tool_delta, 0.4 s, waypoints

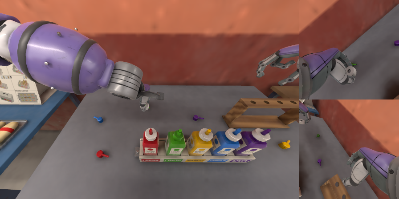R 442 199 312, 0 100 0, -49 0 87, 46, tips 15 16 124, 24 77 125, 6 77 125, -10 40 66. L -22 327 293, 1 100 1, -17 1 -99, 31, tips 15 -23 124, 24 -69 126, 6 -70 126, -10 -43 56. Base. Head 0 45. Camera 488, 0 71 71, 100 0 0

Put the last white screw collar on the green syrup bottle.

R500500501500500500499t500500500i500500500r500500500 L564573461499499475484t501491498i499506499m500504499r500501501 B500500500 E498499
